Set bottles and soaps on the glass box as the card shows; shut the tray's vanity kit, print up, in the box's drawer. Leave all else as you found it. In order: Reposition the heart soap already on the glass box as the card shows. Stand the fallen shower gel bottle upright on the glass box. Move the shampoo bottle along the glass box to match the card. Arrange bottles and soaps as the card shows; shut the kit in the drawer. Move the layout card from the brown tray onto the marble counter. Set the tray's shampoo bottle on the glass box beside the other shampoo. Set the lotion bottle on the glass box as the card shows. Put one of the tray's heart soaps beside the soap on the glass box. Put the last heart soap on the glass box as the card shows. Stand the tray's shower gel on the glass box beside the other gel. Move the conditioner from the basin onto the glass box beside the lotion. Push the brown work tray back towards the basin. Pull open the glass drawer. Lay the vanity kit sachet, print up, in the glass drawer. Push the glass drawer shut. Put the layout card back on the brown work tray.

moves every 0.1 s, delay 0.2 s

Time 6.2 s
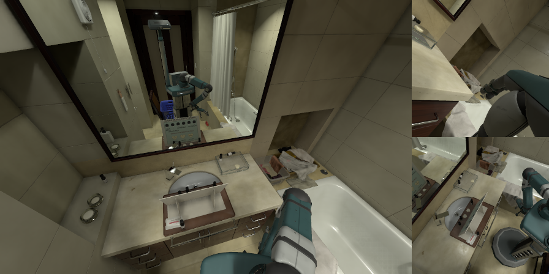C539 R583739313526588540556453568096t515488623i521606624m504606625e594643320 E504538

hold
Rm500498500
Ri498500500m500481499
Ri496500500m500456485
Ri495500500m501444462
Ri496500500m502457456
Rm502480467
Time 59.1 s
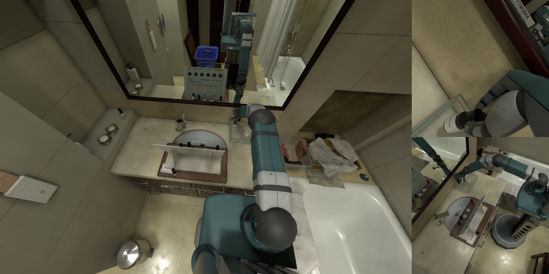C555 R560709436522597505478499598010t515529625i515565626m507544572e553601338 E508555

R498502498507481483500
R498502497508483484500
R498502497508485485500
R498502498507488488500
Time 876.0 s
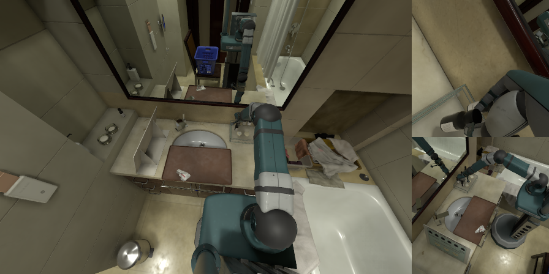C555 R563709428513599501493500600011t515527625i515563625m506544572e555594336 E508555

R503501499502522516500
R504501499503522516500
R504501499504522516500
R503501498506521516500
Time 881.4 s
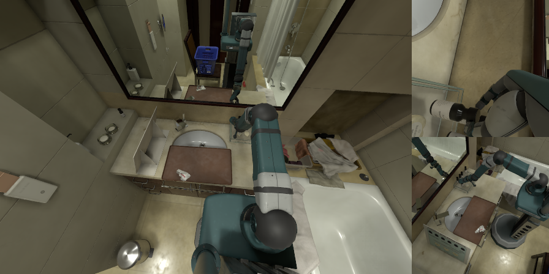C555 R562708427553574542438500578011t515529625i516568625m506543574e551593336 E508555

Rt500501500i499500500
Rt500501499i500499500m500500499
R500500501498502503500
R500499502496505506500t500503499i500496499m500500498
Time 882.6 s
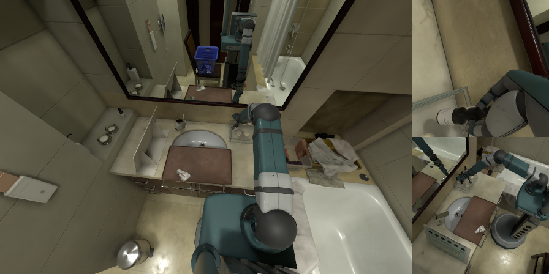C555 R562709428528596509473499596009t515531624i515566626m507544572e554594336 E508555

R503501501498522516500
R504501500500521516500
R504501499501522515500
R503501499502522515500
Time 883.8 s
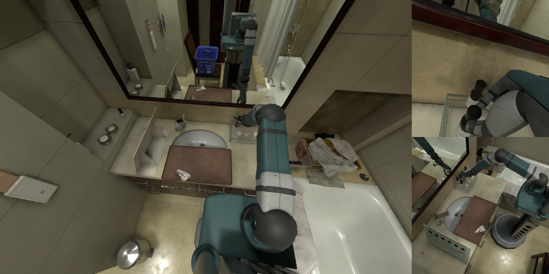C555 R563709428466590528562500578008t515531624i515566626m507544572e558594335 E508555

R502494498503505504500
R501487500
R495479507500499500500
R488477517500498500500
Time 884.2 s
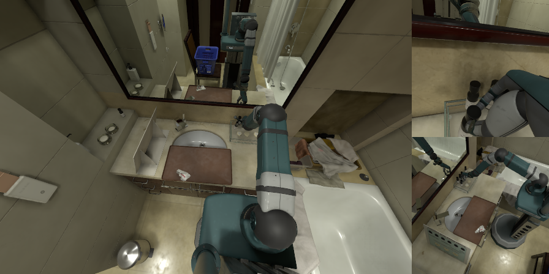C555 R564707427463587533567500574008t515531624i515566626m507544572e558592335 E508555

R486489526500497500500
R489506529
R495515525500498500500
R499514518
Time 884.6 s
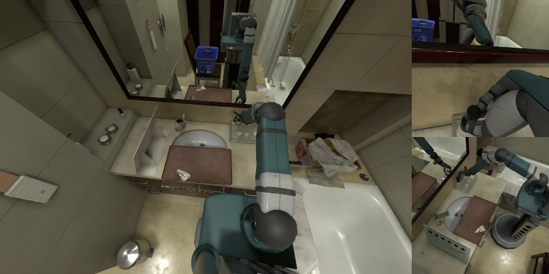C555 R559703437462587532565501576008t515531624i515566626m507544572e556595336 E508555

R500508509
hold
hold
hold
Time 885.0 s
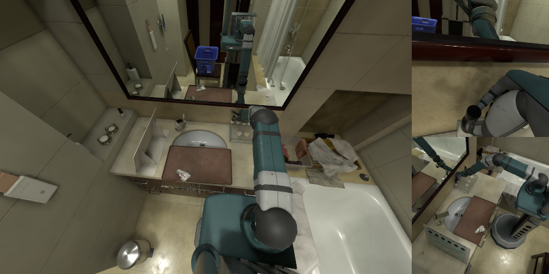C555 R558707442462587532564500577008t515531624i515566626m507544572e555602337 E508555

hold
R501501503499499499500
R502503506498497497500
R503506508497495496500
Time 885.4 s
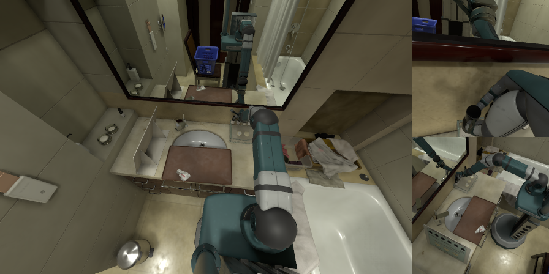C555 R558707442462587531564500577008t515531624i515566626m507544572e555602338 E508555

R503507508497495495500
R502507505498497497500
R501506502499499499500t500502500
R500505500t500501500i500499500
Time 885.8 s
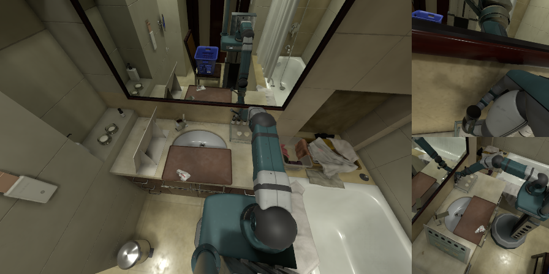C555 R560709445465590525559500581008t515531624i515566626m507544572e556608338 E508555

Rt500499500i500501500
Rt500496500i500504500
Rt500494500i500506500
Rt500491500i500507500m500500501
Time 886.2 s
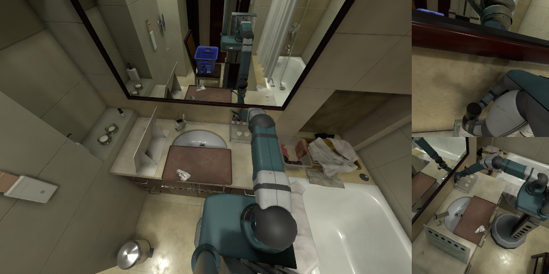C555 R560711445465590525559500581010t515530625i515567626m507544572e556609338 E508555

Ri500503500m500500502
hold
hold
hold
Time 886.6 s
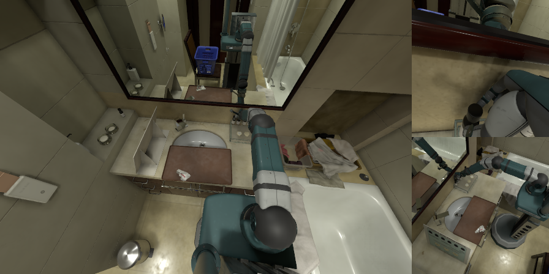C555 R560711445465590525559500581021t515522625i515573626m507543574e556609338 E508555

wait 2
R503493497499500500500
R505486491498500499500
R499481480495498499500
R489481470492495498500
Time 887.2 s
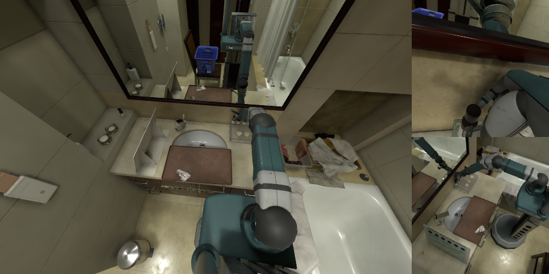C555 R561708443466591524559501581021t515522625i515573626m507543574e556605338 E508555

R475487466490492497500
R464497466488489497500
R457507470489487496500
R453514473490485496500t500506500i500494500
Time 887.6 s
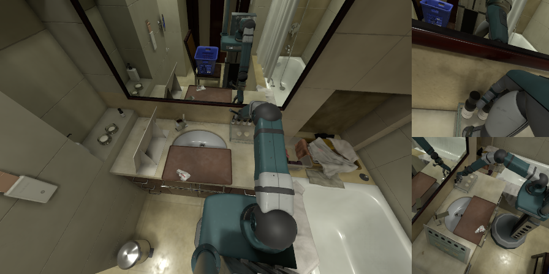C555 R552703429468594508550509586021t515522625i515573626m507543574e552591335 E508555

R452518476491485496500
R451520478492485496500t500506500i500493500
R451520479493485496500t500505500i500493500
R451520480494484496500t500505500i500493500
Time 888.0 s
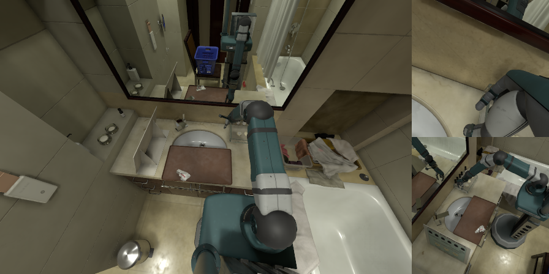C555 R533710418474596490531519593013t515527625i515567626m507543574e543590335 E508555

R450521481494484496500i501493500
R450522481494484496500t500504500i501493500
R451522481494484496500t500505500i501493500
R451522481495484496500t500505500i501493500
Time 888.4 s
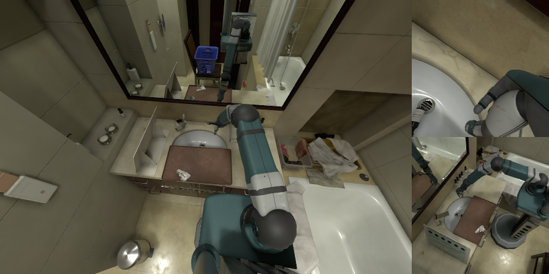C555 R513719409484596476510526596004t515532625i516559626m507543574e532596336 E508555

R454521483495485497500t500505500i501493499
R458519484496486497500t500505500
R467515488497489498500t500505500
R477510491498493498500t500506500
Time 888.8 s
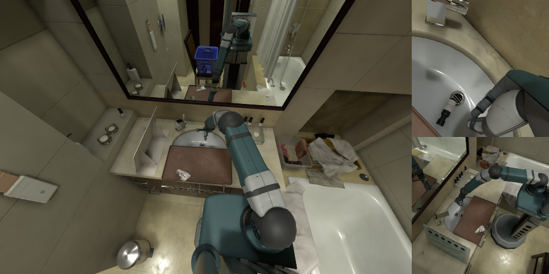C555 R492729401497594466488533594000t515538625i517551625m507543574e521605335 E508555

R488505496499497499500t500503499i500498499
R496502498500499500500t500503499i500497499m500500499
hold
R500499500m500500498
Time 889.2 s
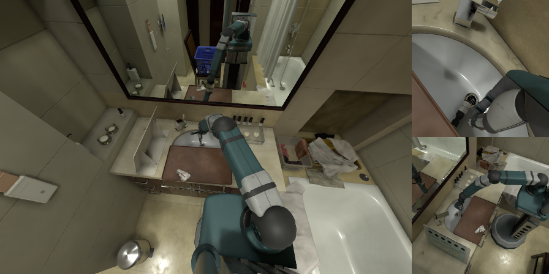C555 R488731399499594465484535592000t515540625i517552625m507544574e517608334 E508555

hold
hold
R500507499
R500513498
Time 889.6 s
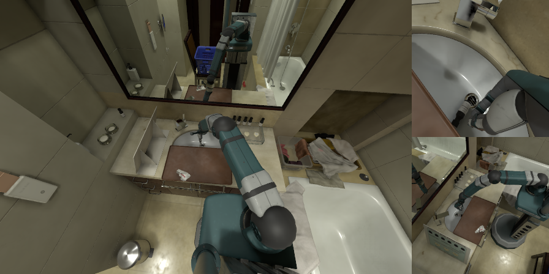C555 R488731399499594465484535592000t515540625i517551626m507544572e517608334 E508555

R500517498
R500517498
R500517497
R500515494
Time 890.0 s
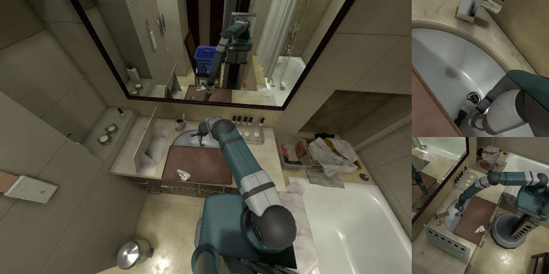C555 R488738398499594465484535592000t515539625i517551626m507544572e517614334 E508555

R499509491500499500500
R499503487
R498500487500499500500
R499500484500498500500
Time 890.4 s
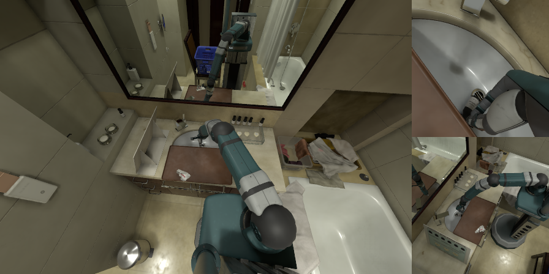C556 R488741394499594465484535592000t514543624i516553626m507544572e516615334 E508555

R499500483
R498501483t501498500i501495499
R498501483499499500500
R499501483i501495499
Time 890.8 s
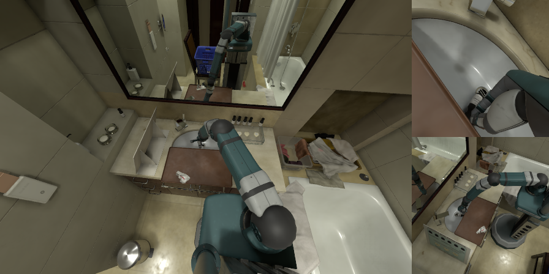C555 R487741390500594465482534592000t514544623i516554626m507544572e515611333 E508555

R499501483499498500500t502497501i501496499
R498500483
R498500482500498500500
R499500483
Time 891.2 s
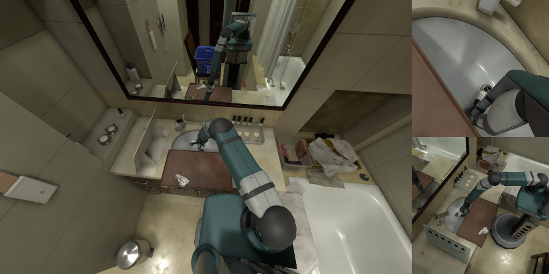C556 R486741383501594465480534592000t514543623i517554626m507544572e514608332 E508555

R499501483499499500500t501497500
R499501484499499500500i500497499
R499500488
R499498492499499500500t501496501
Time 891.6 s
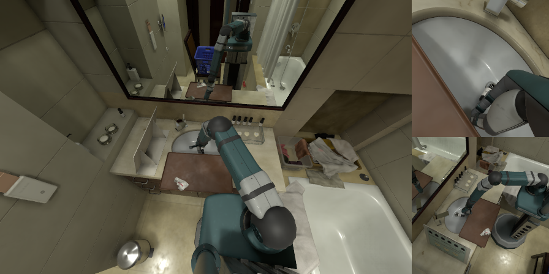C556 R486741377501594465478534591000t513543622i517553626m507544572e512605331 E508555

R500494499
R501489504500500500500i501499500
R501481507500501500500
R501475508t501500500
